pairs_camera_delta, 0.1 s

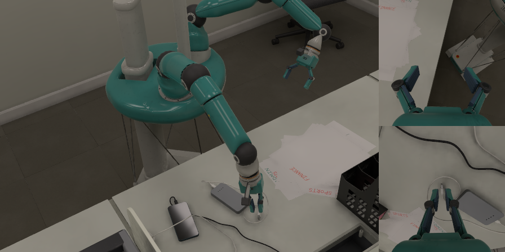R 223 270 1536, 23 80 56, -95 5 32, 15. L 444 -179 1942, -44 88 17, -66 -45 60, 96. Camera 1276, -8 -76 -65

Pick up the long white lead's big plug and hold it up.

R: position x=+5 y=+18 z=+11 rotation rx=+0.3 ry=+0.6 rz=+0.0 grip=-1 | L: position x=+0 y=+0 z=+0
